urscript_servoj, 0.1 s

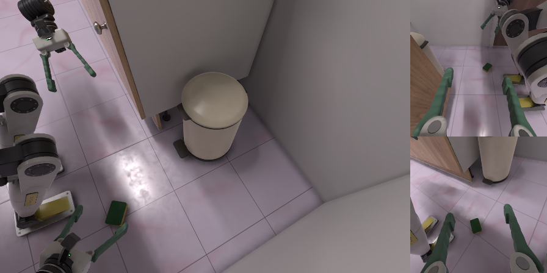R joints -18 48 -3 118 -10 3 -163, 278 -325 352, 53 52 -68, 66 -75 -6, 124. L joints 80 63 -96 118 -12 9 -164, 355 136 415, -1 -87 -50, -99 8 -13, 124. Torso joints 94. Camera 457 -510 1057, 27 36 -90, 87 -49 7
servoj([-0.3217, 0.8391, -0.0500, 2.0627, -0.1676, 0.0463, -2.8413]) # right
rq_move(0) # right
servoj([1.3919, 1.1043, -1.6700, 2.0621, -0.2107, 0.1502, -2.8662]) # left
rq_move(0) # left
set_torso([0.094])

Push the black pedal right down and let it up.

servoj([-0.3323, 0.8477, -0.0528, 2.0753, -0.1448, 0.0502, -2.8453]) # right
servoj([1.3678, 1.1184, -1.6297, 2.0854, -0.2258, 0.1376, -2.8758]) # left
set_torso([0.071])
